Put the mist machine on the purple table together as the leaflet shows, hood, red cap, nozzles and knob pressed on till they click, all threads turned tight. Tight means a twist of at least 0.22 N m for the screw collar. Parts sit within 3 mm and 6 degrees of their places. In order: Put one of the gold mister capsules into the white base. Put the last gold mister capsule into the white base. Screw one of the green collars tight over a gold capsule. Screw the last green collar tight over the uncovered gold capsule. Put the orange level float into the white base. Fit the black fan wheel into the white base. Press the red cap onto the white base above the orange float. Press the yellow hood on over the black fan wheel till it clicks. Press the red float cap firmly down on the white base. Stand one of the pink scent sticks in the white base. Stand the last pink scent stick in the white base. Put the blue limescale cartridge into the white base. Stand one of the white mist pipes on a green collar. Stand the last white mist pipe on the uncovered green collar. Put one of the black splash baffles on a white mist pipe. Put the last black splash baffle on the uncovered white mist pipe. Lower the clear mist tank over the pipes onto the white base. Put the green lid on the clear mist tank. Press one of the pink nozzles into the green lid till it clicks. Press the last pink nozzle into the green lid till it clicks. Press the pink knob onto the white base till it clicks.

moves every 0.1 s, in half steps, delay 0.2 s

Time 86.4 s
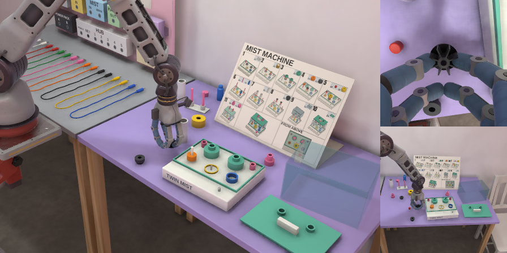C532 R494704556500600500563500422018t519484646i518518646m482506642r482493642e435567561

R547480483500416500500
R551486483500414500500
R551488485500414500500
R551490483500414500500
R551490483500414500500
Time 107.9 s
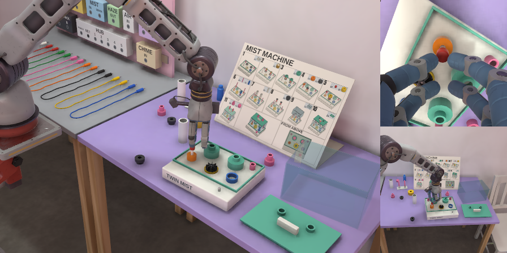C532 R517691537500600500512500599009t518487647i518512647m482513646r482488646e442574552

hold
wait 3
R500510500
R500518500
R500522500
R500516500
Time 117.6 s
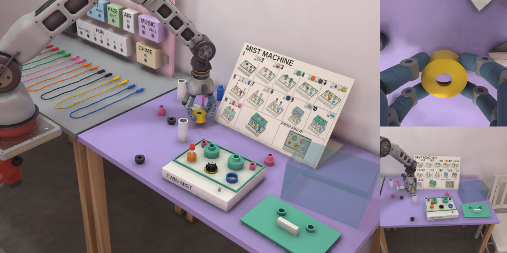C532 R519706605500600500596500529030t520478646i518524646m482524646r482477646e448583587

R511470389500538502500
R512482383500540502500
R512486381500540500500
R512486381498542500500
R512484381498542500500
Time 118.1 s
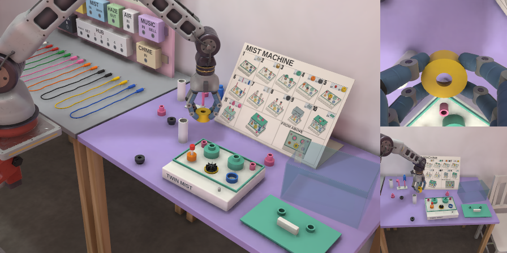C532 R522693581500600501600500502030t520478646i518524646m482524646r482478646e445576574

R514486383498540500500
R512486381500540500500
R512488383500540500500
R510496383498538500500
R513510389498536500500
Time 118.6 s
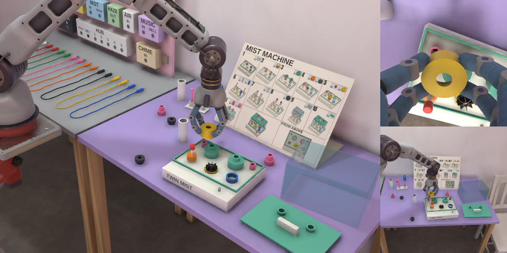C532 R525690551500600501594500467030t520478646i518524646m482524646r482478646e445577559

R510528411498528500500
R507546447
R503544482
R500524496i501462481m501462481r501537481
Ri501462481m501462481r501537481
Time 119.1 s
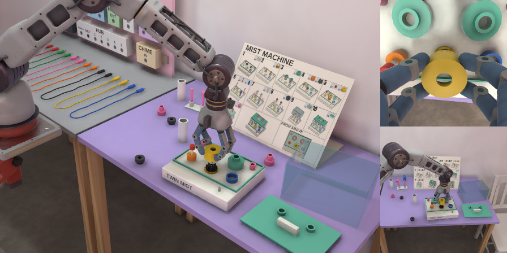C532 R528694527499600500582501443030t520478646i518524646m482524646r482478646e449584546

Ri501462481m501462481r501537481
Ri501462481m501462481r501537481
Ri501462481m501462481r501537481
R498504500i502462481m502462481r502537481
R498510502i502462481m502462481r502537481
R498512502502500500500i502462481m502462481r502537481
R498512502i502462481m502462481r502537482
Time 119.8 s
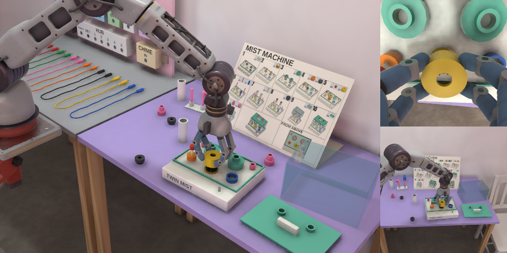C532 R527697526500600500583500443030t520478646i518524646m482524646r482478646e450585546

R498512500i502462481m502462481r502537482
R500512500i502462481m502462481r502537481
R500512500i502462481m502462481r502537481
R500512500i502462481m502462481r502537481
R500512500i502462481m502462481r502537482
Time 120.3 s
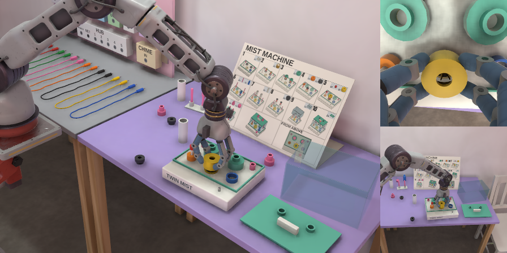C532 R527700527500600501583501444030t520478646i518524646m482524646r482478646e450586546

R500512500i502462481m502462481r502537482
R500508500t498526488i502462481m502462481r502537482
Ri502462481m502462481r502537482
R500500500i502462481m502462481r502537481
Ri502462481m502462481r502537481
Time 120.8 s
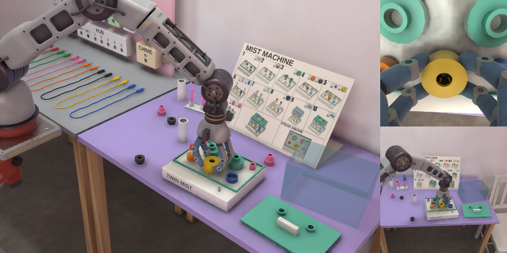C532 R527702527500600501582500443030t520478646i518524646m482524646r482478646e451587545

Ri502462481m502462481r502537481
Ri502462481m502462481r502537482
Ri502462481m502462481r502537482
Ri502462481m502462481r502537482
R498502500i502462481m502462481r503537481
R498504498i503462481m503462481r503537481
R498506498i503462481m503462481r503537481
Ri503462481m503462481r503537482
Ri503462481m503462481r503537482
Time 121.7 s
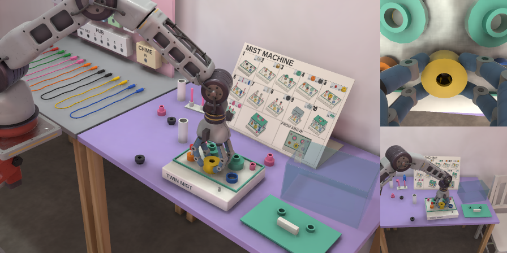C532 R527703526500600501583500444030t520478646i518524646m482524646r482478646e451587545

R500500500498500500500i503462481m503462480r503537481
Ri503462481m503462480r503537481
Ri503462481m503462480r503537481
R500500500i503462481m503462481r503537482
R500506502i503462481m503462481r503537481
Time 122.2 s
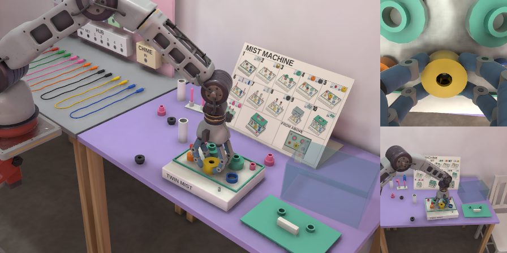C532 R527703526500600500583500443030t520478646i518524646m482524646r482478646e451587546

R500512502i503462481m503462481r503537481
R500516502i503462481m503462480r503537481
R500520502i503462482m503462481r503537482
R500522502i503462482m503462481r503537482
hold
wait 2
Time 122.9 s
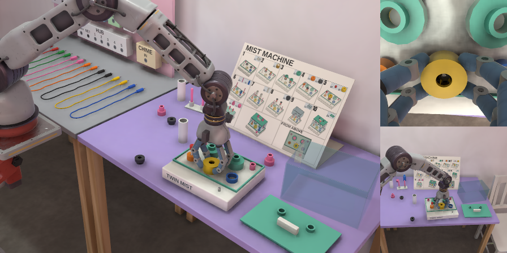C532 R527704526500600500583500443030t520478646i518524645m482524645r482477645e452588546

R500510502
R500502502
R500498502
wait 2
R500498500t499514495i500479493m500479493r500520493
R500496500t500499500i500499500m500499500r500501500
Ri500501500m500501500r500499500
hold
Rt500500499
Ri500500499m500500499r500500499
Rt500495500i500504500m500503500r500496500
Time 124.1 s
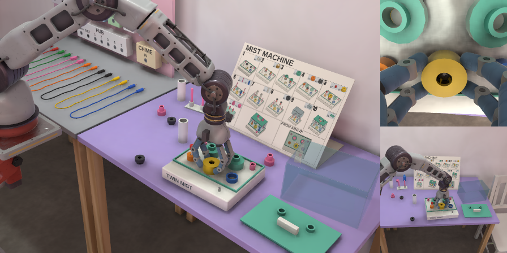C532 R527703526500600500583500444035t520475646i518527646m482527646r482475646e451587546

Rt499492501i500507500m500506500r500492500
Rt499492501i500508501m500507501r500492501
R500498500t499496500i500504500m500504500r500495500
R500476502t499499500i500500501m500501500r500499500
R500448506m500499500
R498430524500498500500i500499500
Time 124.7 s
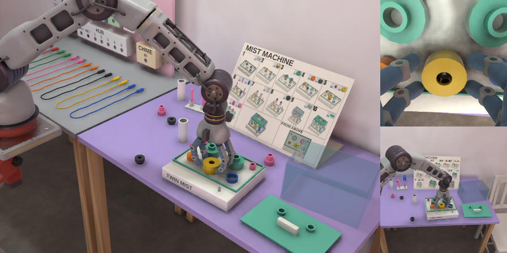C532 R527703526500600500583500444051t519467646i518534646m482534646r482467646e451587546

R493434551
R491454577500496500500
R490478593500496500500
R488496595500496500500
R490500585500496500500
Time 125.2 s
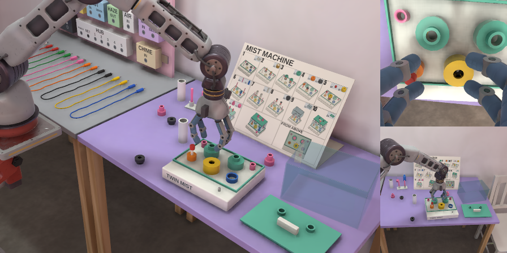C532 R526689538500600500584500445049t518467646i518532646m482533646r482467646e446579551

R493500553
R497500522
hold
hold
R484500477t500503500i500497500m500497500r500503500
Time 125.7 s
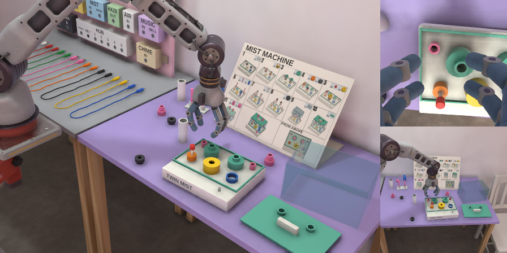C532 R524688552500600499585500447049t518467646i518532646m482533646r482467646e444576560

R465500452t500506500i500494500m500494500r500506500
R449500431t500509500i500490500m500490500r500509500
R445502427t500501500i500499500m500499500r500501500
R450502435t500508498i500488497m500488497r500512497
R461502450t500501500i500499500m500499500r500501500
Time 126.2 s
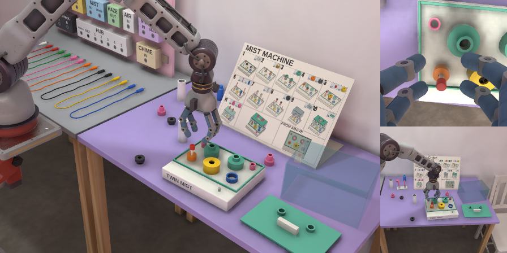C532 R517689543500600500585500447036t518474646i518526646m482526647r482474646e441573556

R478500473500500500500t500504501i500496501m500496501r500504501
Rt500502500i500497500m500497500r500503500
R500500500t500514495i500479493m500479493r500520493
Rt500501500i500499500m500499500r500501500
Rt500506499i500492498m500492498r500508498
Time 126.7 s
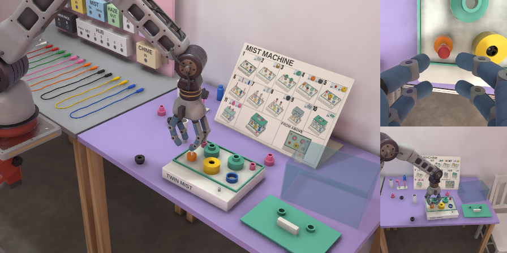C532 R510689534500600500585500447025t518479646i518520646m482520646r482480646e436569551

R500506500t500494503i500510504m500510504r500490504
R502520500i500507502m500507502
R502528500r500493502
R500528500
R500520500t500504500i500496500m500496500r500504500
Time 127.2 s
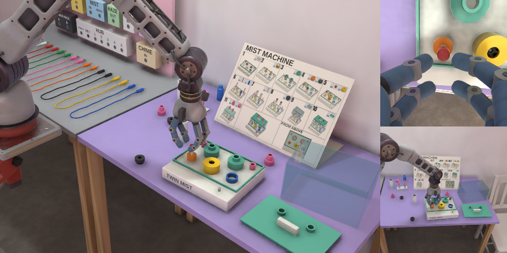C532 R510691534500600500585500447022t518480646i518518646m482518646r482481646e437570551

R500514500t500505500
R500508500t500505500
Rt500505500i500495500m500495500r500505500
R500502500t500505500i500496500m500496500
Rt500501500i500495500m500496500r500505500
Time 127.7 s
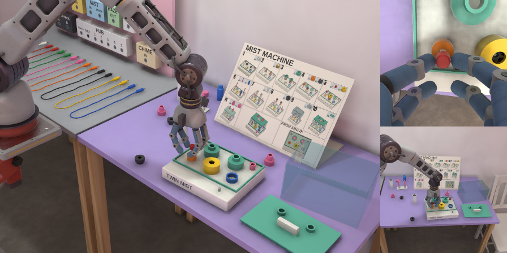C532 R510695534500600500585500447015t518485647i518516646m482516646r482484646e439572550

Ri500501500m500495500r500505500
Rr500505500
Rt500500499m500495500r500505500
Rm500495500r500505500
Rm500495500r500505500
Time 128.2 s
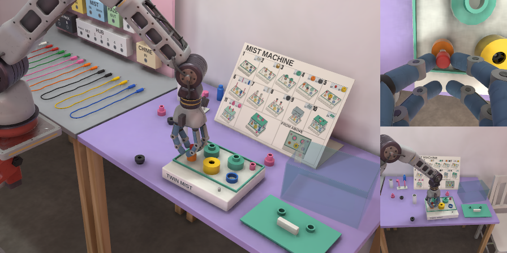C532 R510695534500600500585500447014t518485647i518516647m482509647r482491647e439572550

Rt500505498i500493497m500495497r500505497
Rt500510497i500486495m500489494r500511494
Rt500514495i500481492m500484490r500517490
Rr500516492
Rr500516492
R500498500
R500496500m500485493
R500494500
R500492500
R500492500
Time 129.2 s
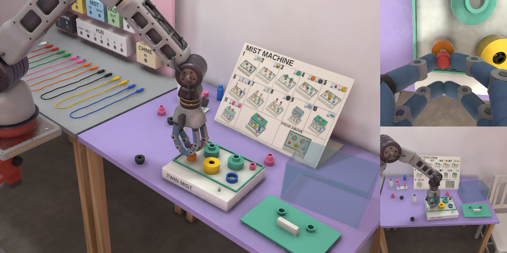C532 R510695534500600500585500447010t518487646i518513646m482505645r482495645e439572550

R500492500
R500492500
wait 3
R500498500t500506497i500491496m500492496r500508496
R500504500t500501500i500500501m500499500r500501500
R500504500t500499500i500501500m500501500r500499500
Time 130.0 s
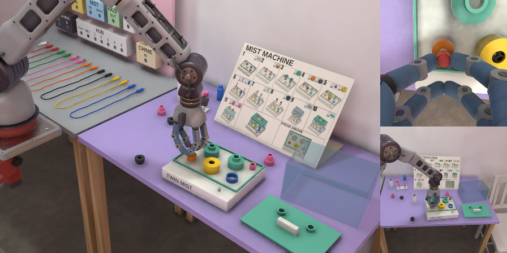C532 R510695534500600499585500447011t518487647i518514646m482506645r482495645e439572550

R500504500i500501500
Rt500499499i500501499m500501499r500499499
Ri500501500
Rt500496500i500505500m500504500r500496500
Rt500495500i500504500
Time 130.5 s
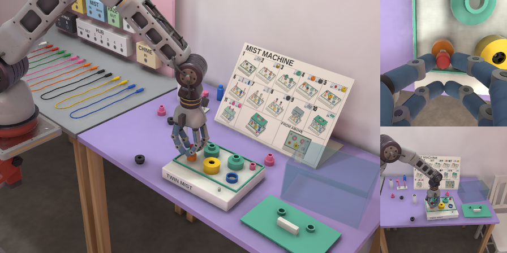C532 R510695534500600500585500447015t518485646i518516646m482508646r482493646e439572550

Rt500497500i500503500m500505500r500496500
Rt500501500i500499500m500506501r500493501
Rm500506501
R500502500r500495501
R500504500
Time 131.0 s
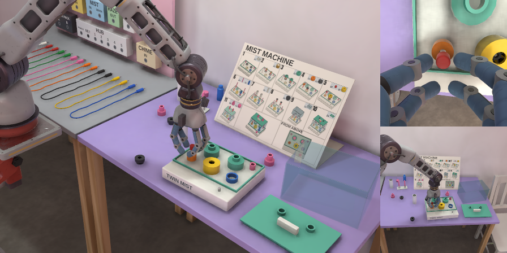C532 R510696534500600500585500447021t518482646i518519647m482514646r482487646e439572550

R500506500t500503500i500497500m500496500r500503500
Rt500505500i500495500r500505500
Ri500495500m500495500
Ri500495500m500495500r500505500
Rt500499500i500500499m500495500r500505500
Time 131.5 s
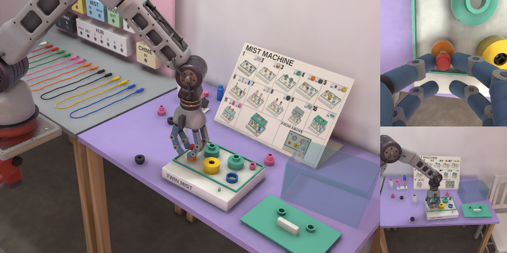C532 R510696534500600500585500447014t518486647i518515647m482513646r482487647e440573550

Ri500500499m500495500r500505500
Rm500495500r500505500
Rt500502500i500499500m500499500r500501500
Rt500509497i500488496m500490495r500510495
Rt500517493i500477490m500480488r500520488
Rt500521489i500471484m500474483r500527483
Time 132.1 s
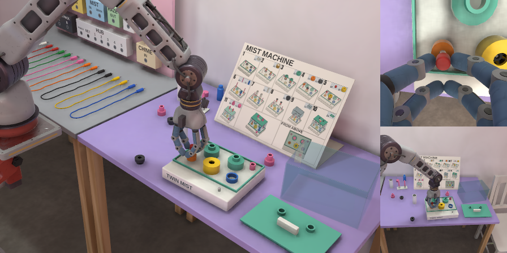C532 R510696534500600500585500447015t518485647i518515647m482507647r482493647e440573550

Ri500472485m500475485r500525485
Ri500472485m500475485r500526485
hold
hold
hold
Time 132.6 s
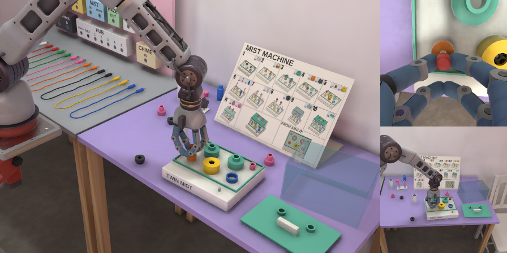C532 R510697534500600500585500447009t518488646i518513646m482505645r482495645e440573550

hold
Rt501514494i500479491m500482491r500518491
Rt501508497i500487495m500489495r500511495
hold
Rt500511495i500483493m500486493r500514493
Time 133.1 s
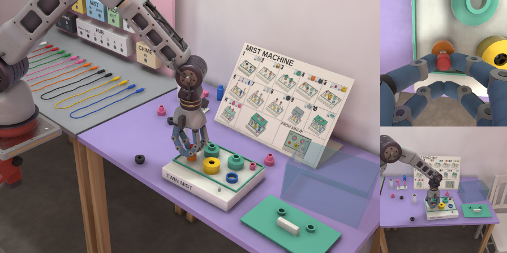C532 R510697534500600500585500447009t518488646i518513646m482505645r482495645e440573550

Rt500509496i500486495m500489495r500511495
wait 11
R500496500
R500494500
R500492500
R500490500t500512495i501483492m500486493r500514493
R500488500t500514494i501480490m500483491r500517491
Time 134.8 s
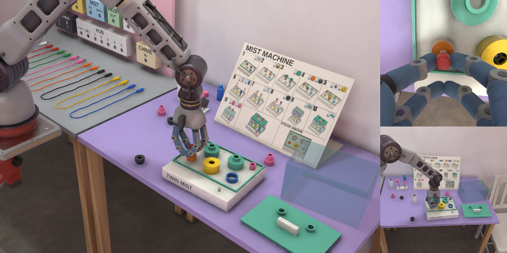C532 R510696534500600500585500447010t519487647i518513647m482506645r482495646e440573550

R500488500t500515493i501477488m500480489r500520489
R500488500t500517491i501474486m500478487r500522487
Rt500519490i501472484m500475485r500524485
Ri501470483r500526484
Rm500474485
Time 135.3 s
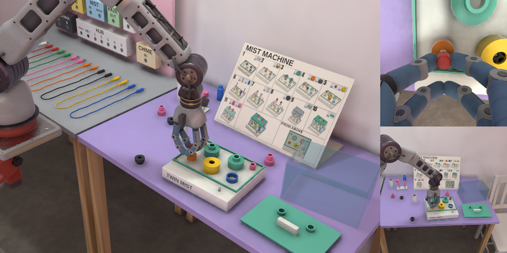C532 R510695534500600499585500447010t519488646i518513647m482505645r482495645e439572550

Ri501470483r500525485
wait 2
R500490500
R500486500
R498484500
R498484500
hold
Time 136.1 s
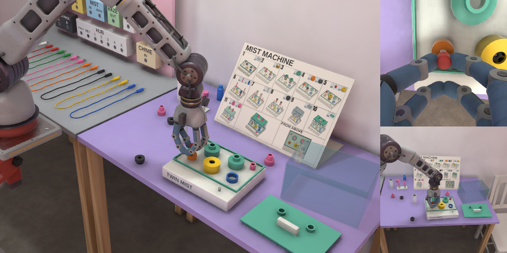C532 R510695534500600499585500447009t519488646i518513647m482505645r482495645e439572550

Ri501470483
Ri501470483
Ri501470483
Ri501470483
Ri501470483
Ri502470483
Ri502470483
R498496500i502470483
R498498502t499518491i502470483
R498500500i502470483
R500500500i502470483
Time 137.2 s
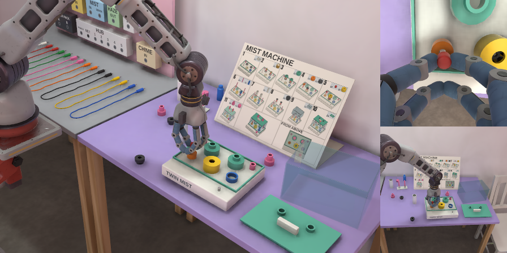C532 R510694534500600499585500447009t519488646i518513647m482505645r482495645e439572550

R500500500t500518491i502470483
R500500500i502471483
Rt501519490i502471483
R502498498i502472483
R502498498t500520490i502472484
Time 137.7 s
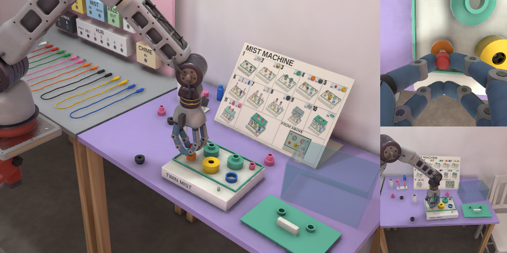C532 R510696534500600499585500447009t518487647i518512646m482505645r482495645e439572550

R502500500i502473484
R500502500i502473485
Ri502473485
R500502498i502473485
Ri502473485
Ri502473485
Ri502473485
Rt500516493i501479489m500480489r500520489
Rt500505498i500493497m500493497r500507497
Rt500499500i500501500m500500501r500499500
Rm500501500
R500502500i500501500
